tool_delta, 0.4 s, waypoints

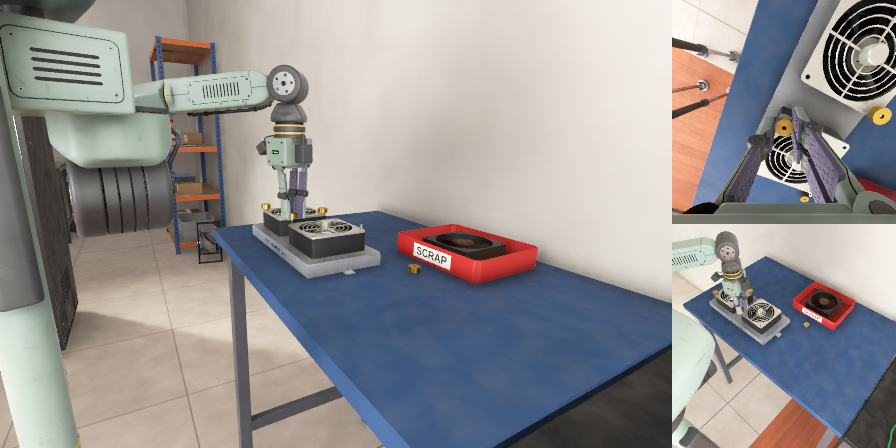R -92 157 757, 0 100 -1, 57 0 82, 20. Base. Camera 255, 0 24 97, 100 -1 0

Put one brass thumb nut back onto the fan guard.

R500500508500500537490 B500500500
